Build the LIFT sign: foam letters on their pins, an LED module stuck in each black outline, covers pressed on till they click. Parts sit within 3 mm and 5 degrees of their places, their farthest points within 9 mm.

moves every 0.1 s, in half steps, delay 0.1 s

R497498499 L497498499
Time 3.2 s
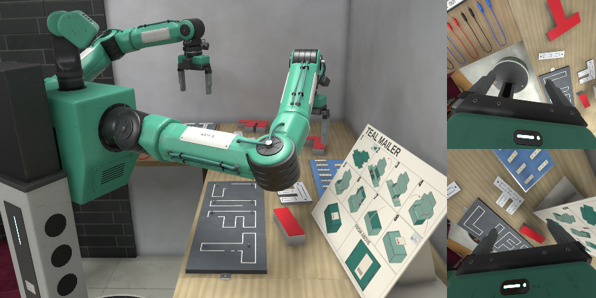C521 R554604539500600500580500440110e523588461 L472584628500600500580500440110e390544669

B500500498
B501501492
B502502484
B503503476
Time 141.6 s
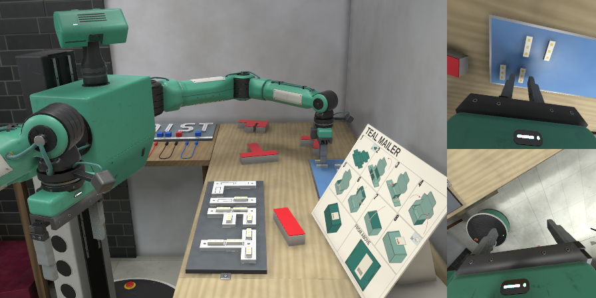C521 R436604401500600500464500407110e352588409 L584649610500600500491500400028e515589672

hold
hold
L499514503
L499526503
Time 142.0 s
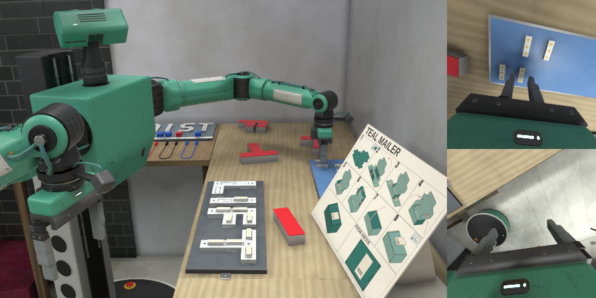C521 R436604401500600500464500407110e352588409 L584649610500600500491500400028e515589672

L499528503
L500520500
hold
hold
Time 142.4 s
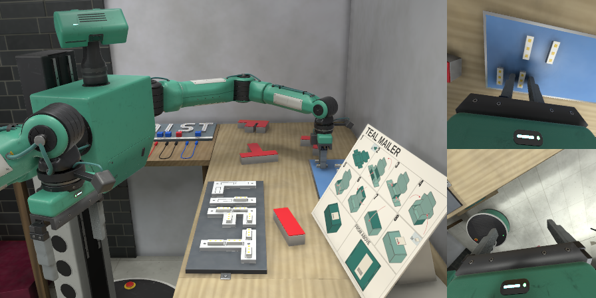C521 R436604401500600500464500407110e352588409 L584654610500600500491500400028e515591672

L499498503500500500479
hold
hold
L498498501
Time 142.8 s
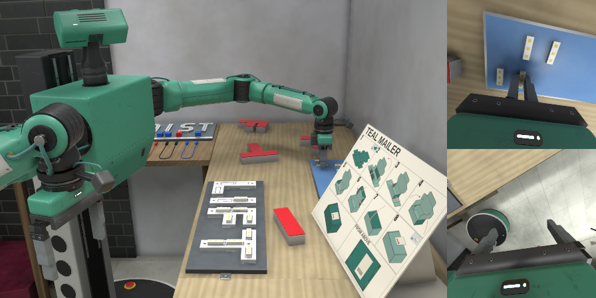C521 R436604401500600500464500407110e352588409 L585654610500600500491500400011e515592671

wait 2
L499482503
L496464501
L492446496
L481438488
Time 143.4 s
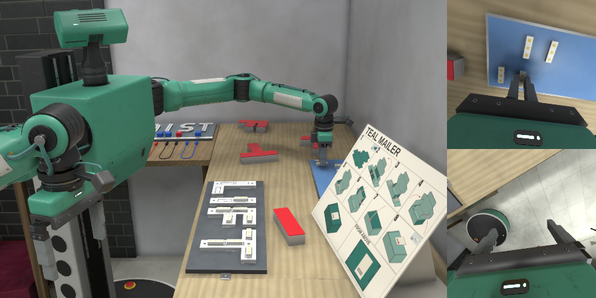C521 R436604401500600500464500407110e352588409 L584651610500600500491500400011e515591672

L454448467
L431464450e498484505
L417480440500500500500e501490502
L413488436e502496495
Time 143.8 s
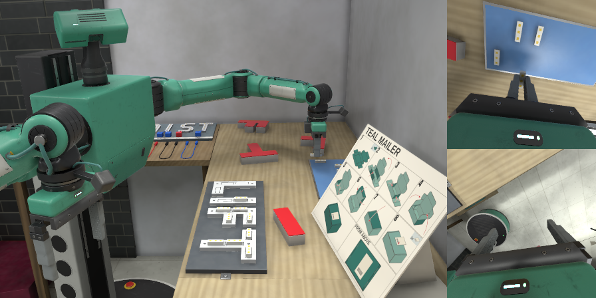C521 R436604401500600500464500407110e352588409 L576640603500600500491500400011e514587673

L412496434e507500489
L412498434e509496484
L411500434
L411498434498498501500
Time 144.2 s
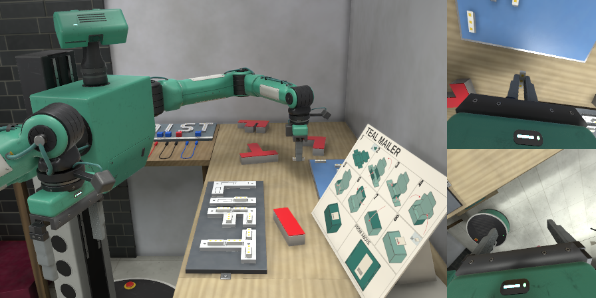C521 R436604401500600500464500407110e352588409 L557639589500600500491500400011e515586672

L413498436
L413498436
L413500436
L412500434e525498446
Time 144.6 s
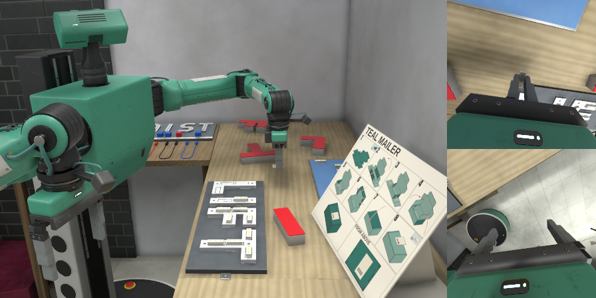C521 R436604401500600500464500407110e352588409 L539639575501600500492500400011e519586665

L412498434e525494438
L413498436500498500500e526498436
L412500438e524502425
L414502437e523500422
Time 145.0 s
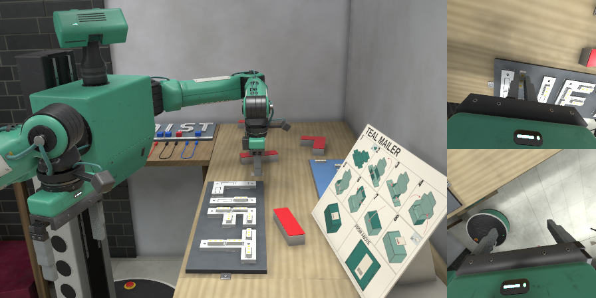C521 R436604401500600500464500407110e352588409 L520639560501600500493500400011e524586653

L416508439
L424514442
L437520455
L454522467
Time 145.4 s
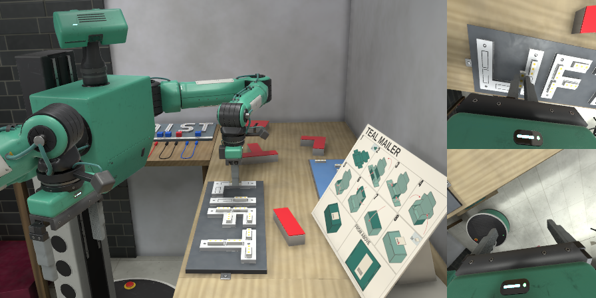C521 R436604401500600500464500407110e352588409 L503641546500600500493500400011e528587635

L473520484
L487518494
hold
L501504502
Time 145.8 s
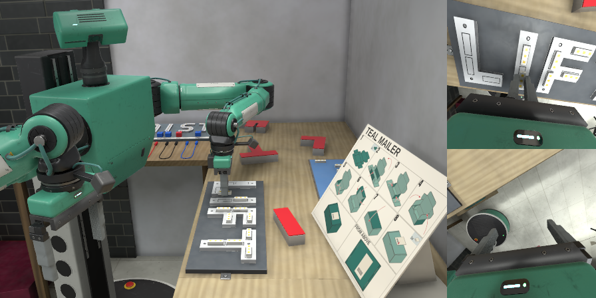C521 R436604401500600500464500407110e352588409 L496646542500600500493500400011e529590628

hold
hold
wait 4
L499498504
hold
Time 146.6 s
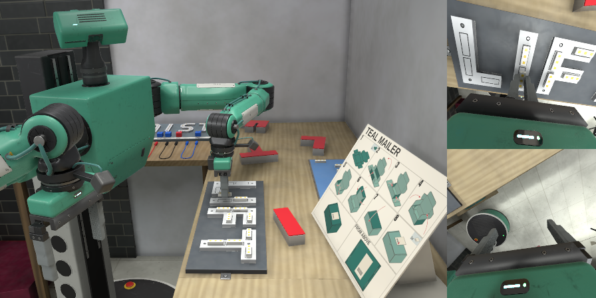C521 R436604401500600500464500407110e352588409 L496646541500600500493500400011e529590628

hold
hold
L498512501500498500500
L496522501
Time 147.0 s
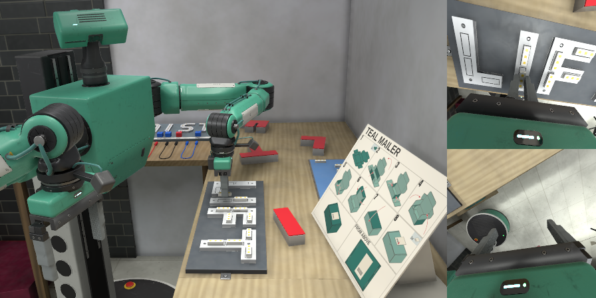C521 R436604401500600500464500407110e352588409 L496646542500600500493500400011e529590628

L497522503
L499516503
L499510503
hold
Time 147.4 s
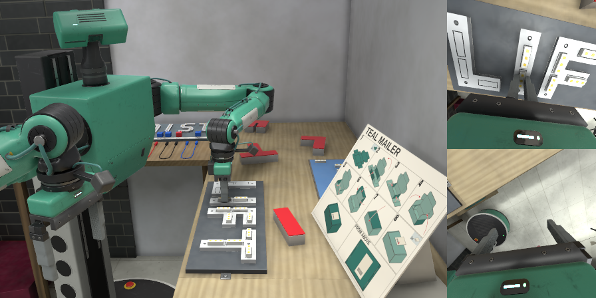C521 R436604401500600500464500407110e352588409 L496650542500600500494500400011e529592628

hold
L499502503500500500512
L499500503
hold
hold
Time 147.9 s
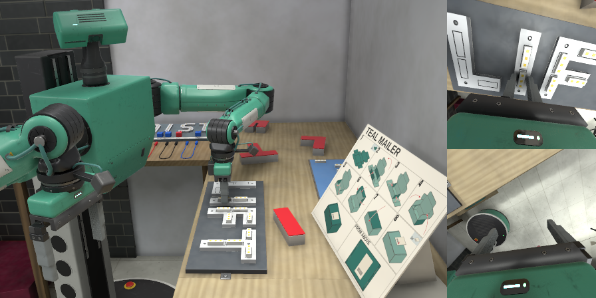C521 R436604401500600500464500407110e352588409 L496651542500600500494500400023e529593628

hold
hold
L499482503
L501464504e502478506
L522454513e501466521
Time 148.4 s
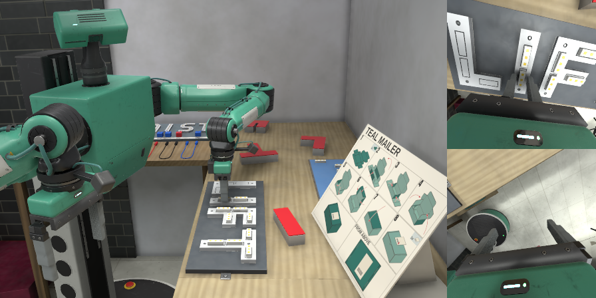C521 R436604401500600500464500407110e352588409 L496648542500600500494500400023e529592628

L545454526500500500505e498470541
L570464541
L588476551
L596490555
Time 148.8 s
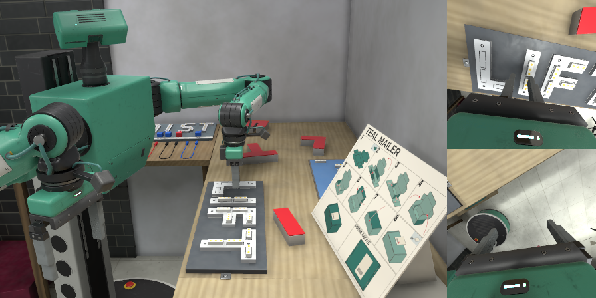C521 R436604401500600500464500407110e352588409 L507640548500600500494500400028e528586636

L598494554
L597498552
L598500554
L598500554499502498500e485498541
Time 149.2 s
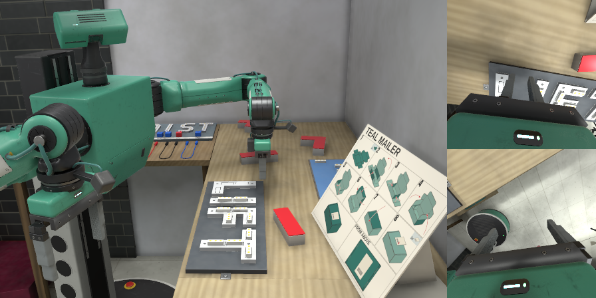C521 R436604401500600500464500407110e352588409 L529639559500600500494500400028e525586650

L598500554e487496534
L595498553e490498525
L596500555e492502520
L598500554500500500500e494502513
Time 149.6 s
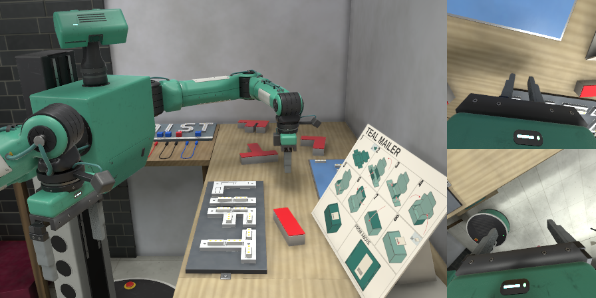C521 R436604401500600500464500407110e352589409 L550639570500600500493500400028e522586658

L598500554e498500505
L595500553e501500497
L597498552e505502490
L597500552501502497500e507498483
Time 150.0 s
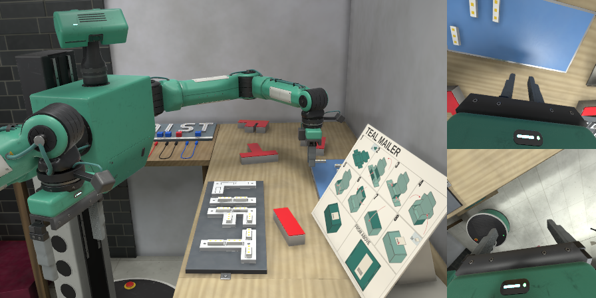C521 R436604401500600500464500407110e352588409 L571639582499600500493499400028e521586660

L595504553
L592510550
L585518546500500500500
L566526536
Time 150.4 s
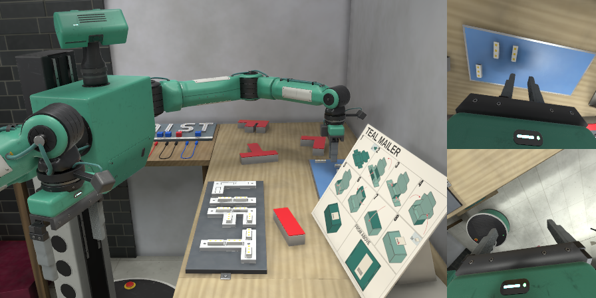C521 R436604401500600500464500407110e352589409 L591641593500600500492500400028e523586657

L545530524
L523528511
L506522504
L498512501
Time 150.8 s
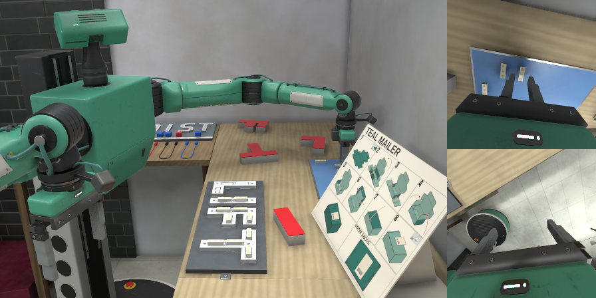C521 R436604401500600500464500407110e352589409 L600647597500600500492500400028e525589652

hold
L500500500
hold
hold
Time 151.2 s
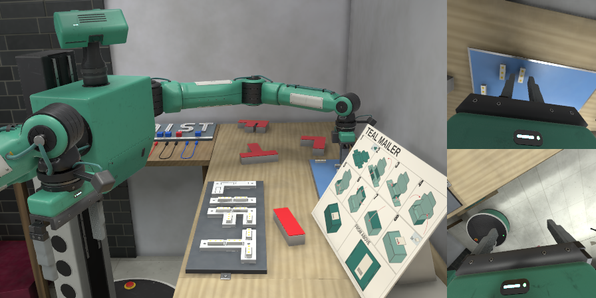C521 R436604401500600500464500407110e352589409 L600649597500600500492500400028e525590651

hold
hold
L496498501
hold
L498498501
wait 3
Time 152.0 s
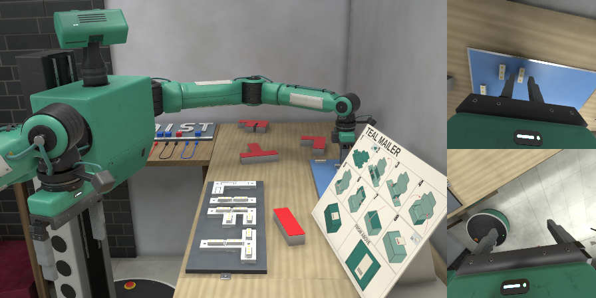C521 R436604401500600500464500407110e352589409 L600649597500600500492500400028e525590651

L499512503
L499526504500502500500
L499528504
L499520503
L498510501
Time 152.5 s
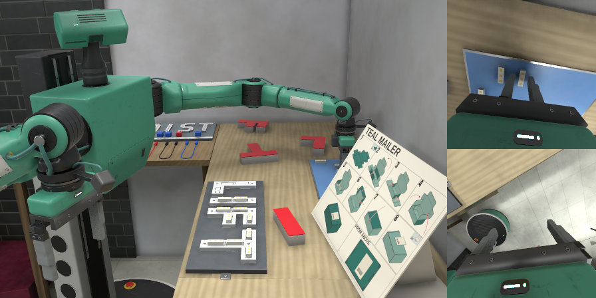C521 R436604401500600500464500407110e352589409 L600653597500600500491500400028e525592651

hold
hold
L499498503499500498479
hold
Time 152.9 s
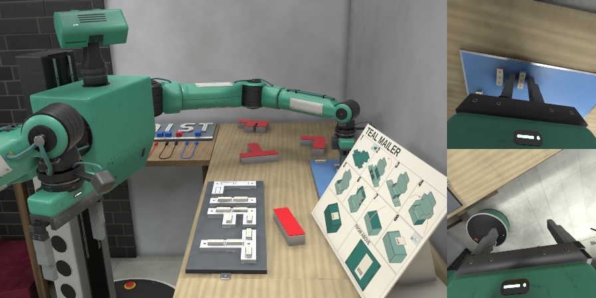C521 R436604401500600500464500407110e352589409 L600654597500600500491500400028e524593651

L499496503
hold
hold
hold
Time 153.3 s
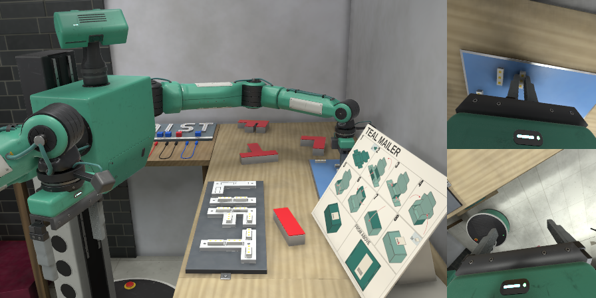C521 R436604401500600500464500407110e352589409 L600654597501600500491500400011e524593652

L498482501e502490495
L496462501e503480497
L487444498e501472504
L471438496
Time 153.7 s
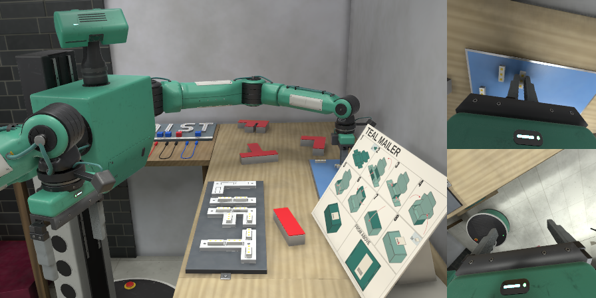C521 R436604401500600500464500407110e352588409 L600649597501600500491500400011e524591652

L440448487
L411464477
L394480472
L390490471499498503500
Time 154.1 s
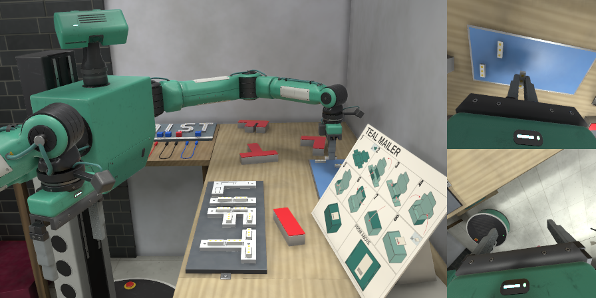C521 R436604401500600500464500407110e352589409 L586640593501600500491500400011e522586659

L388498472e484500533
L387500470e484498527
L387500470e490498519
L387500470e492498513
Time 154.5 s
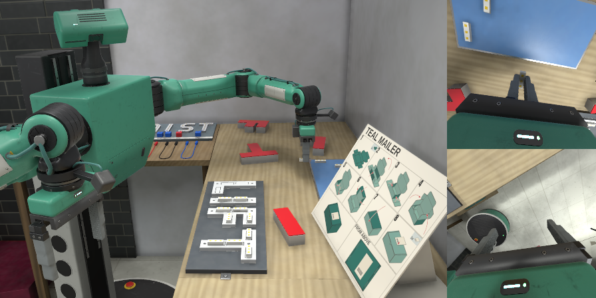C521 R436604401500600500464500407110e352588409 L562639586501600500492500400011e518586667

L387500470501498502500
L387500470
L387500470
L389502470
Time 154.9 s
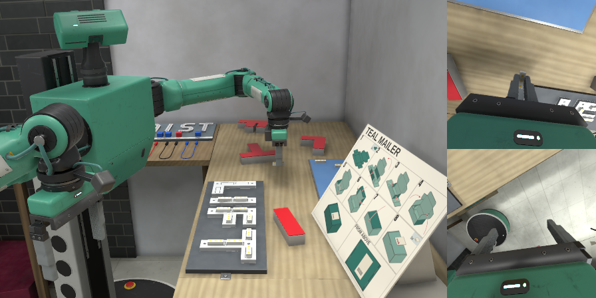C521 R436604401500600500464500407110e352589409 L539639580501600500493500400011e516586670

L392508471
L399514473
L415520477498498501500e512504474
L437524484
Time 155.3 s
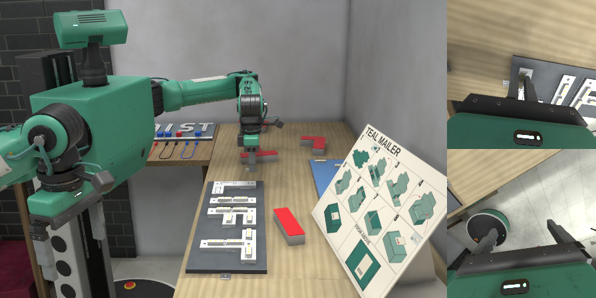C521 R436604401500600500464500407110e352589409 L517641573501600500493500400011e518587667

L463522492
L484520497
L496512501
L499504503
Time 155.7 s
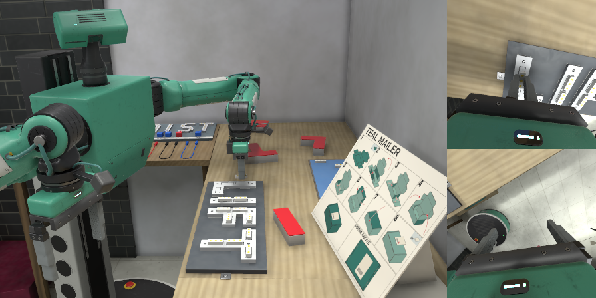C521 R436604401500600500464500407110e352588409 L510646571500600500494500400011e520589664

L499500503
hold
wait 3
L499510503
L499522503500502500500
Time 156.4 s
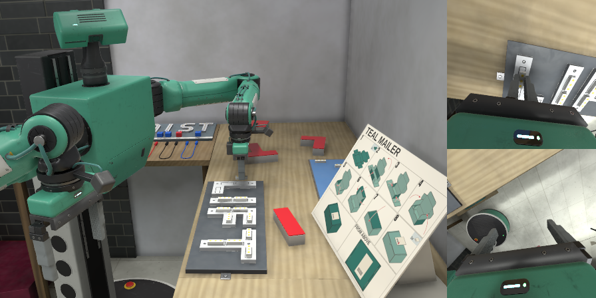C521 R436604401500600500464500407110e352588409 L510646571500600500493500400011e520589664

L499524503
L501516502
L499508503
hold
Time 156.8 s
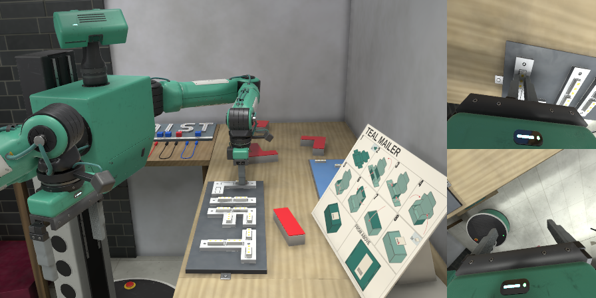C521 R436604401500600500464500407110e352588409 L510650572500600500493500400011e519591664

hold
L499500503500500500512
hold
L499498503
hold
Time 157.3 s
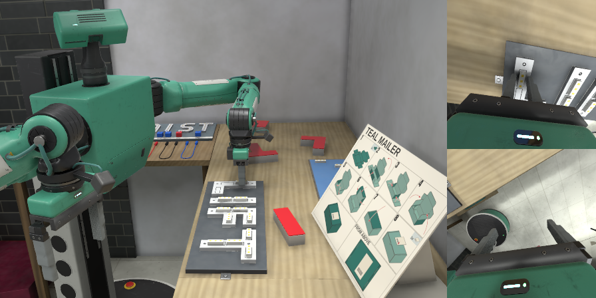C521 R436604401500600500464500407110e352588409 L510651572500600500493500400023e520591664

hold
hold
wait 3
L499484503
L501468504
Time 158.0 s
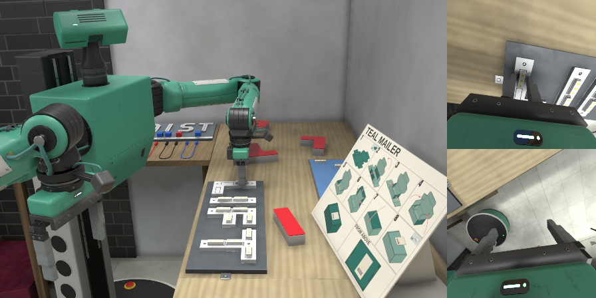C521 R436604401500600500464500407110e352588409 L510650572500600500493500400023e519591664

L518456515
L540454528500500500505
L565464545
L582476556
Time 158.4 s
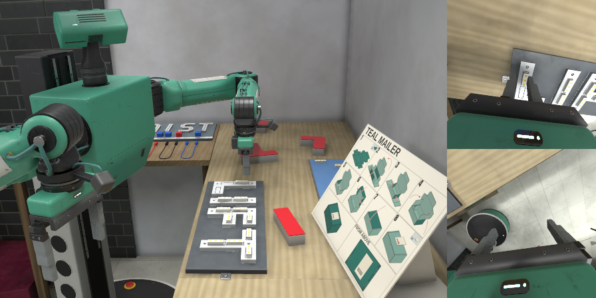C521 R436604401500600500464501407110e352588409 L516641575500600500492500400028e518588667

L588488562e474494545
L590494561e474496539
L590498561e477498532
L588500562e483500523
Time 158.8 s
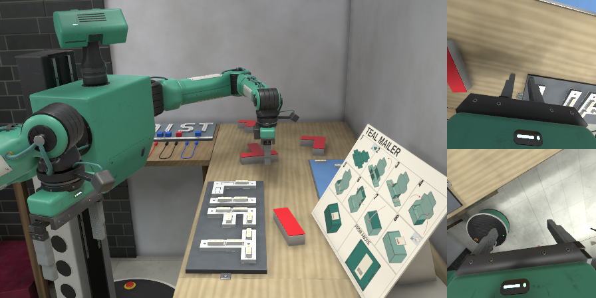C521 R436604401500600500464500407110e352588409 L537639590500600500492500400028e511586679

L590500561e487500517
L589500559500502500500e491500512
L587500560e496502506
L588502562
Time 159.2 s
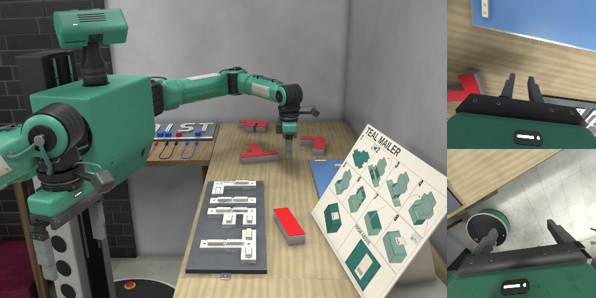C521 R436604401500600500464500407110e352588409 L555639601499600499492499400028e509586681

L590502561
L589504559
L583510555
L577518549e515498482
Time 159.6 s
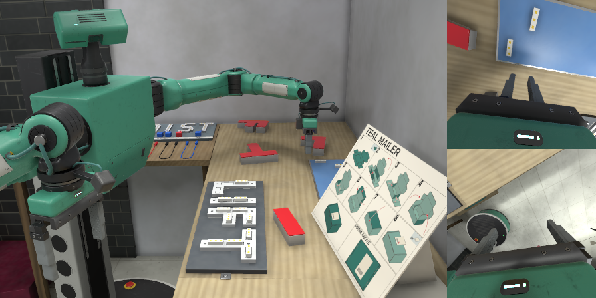C521 R436604401500600500464500407110e352588409 L574640614499600500492499400028e509587681

L558526539e511502483
L539530526
L519528512
L506522504
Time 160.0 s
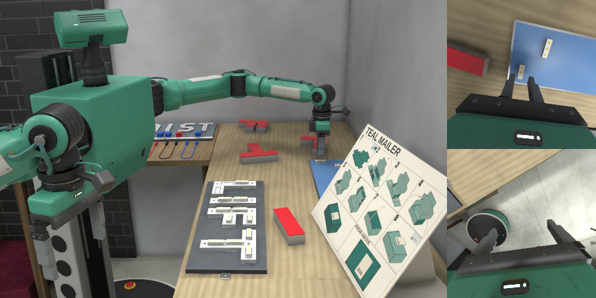C521 R436604401500600500464500407110e352589409 L585646621499600500492500400028e511588678

hold
L498504501
L498500501
hold
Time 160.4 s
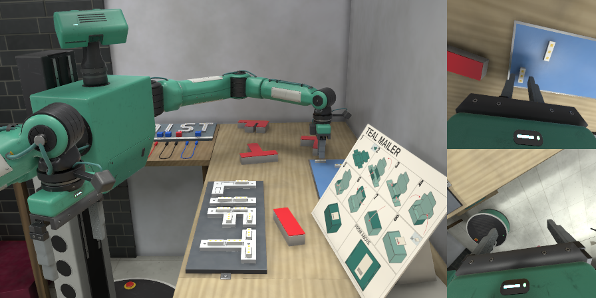C521 R436604401500600500464500407110e352589409 L586649621500600500492500400028e512589678

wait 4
L498512501500502500500
L497526499
L498528501
L498518501
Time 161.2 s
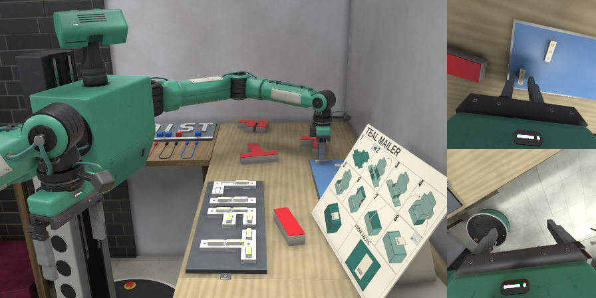C521 R436604401500600500464500407110e352589409 L585651621500600500491500400028e512590677

L498508501
hold
hold
L498498501500500500479
